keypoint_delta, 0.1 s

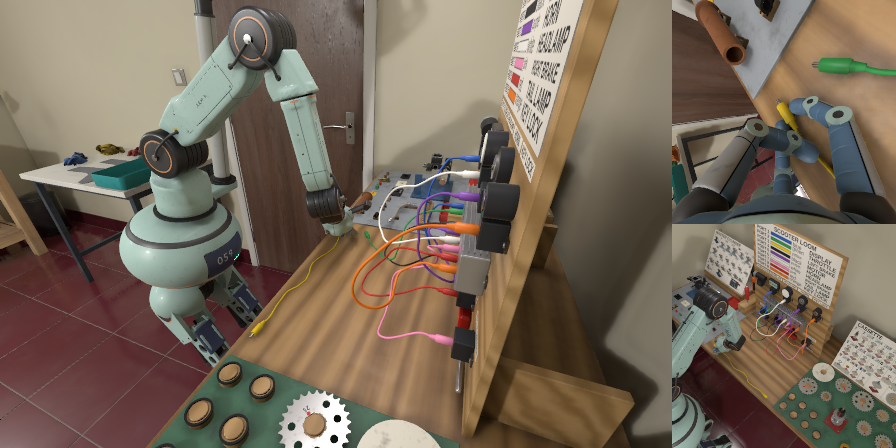R 12 468 827, 20 69 70, -20 73 -66, 27, tips 0 28 103, 16 7 146, -17 7 146. Base. Camera 1305, -2 48 88, 100 4 0

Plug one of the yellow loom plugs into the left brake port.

R500502501501498502499504496t500500500i501506502m502505502 B500500500
